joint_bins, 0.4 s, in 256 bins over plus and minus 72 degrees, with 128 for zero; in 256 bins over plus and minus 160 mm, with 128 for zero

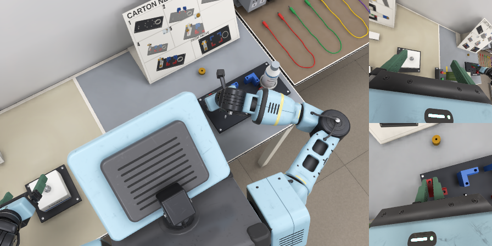R joints 99 63 -69 123 -124 75 53, 543 -279 71, 53 7 -84, 12 -99 0, 14. L joints 32 70 52 144 -85 92 54, 377 360 288, 73 -25 -64, -1 -93 36, 110. Torso joints 323. Base. Camera 2 38 1331, 35 -14 -93, -36 -93 0

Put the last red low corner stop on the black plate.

119 156 131 132 138 107 108 0 128 128 128 128 128 128 128 255 128 128 128 128
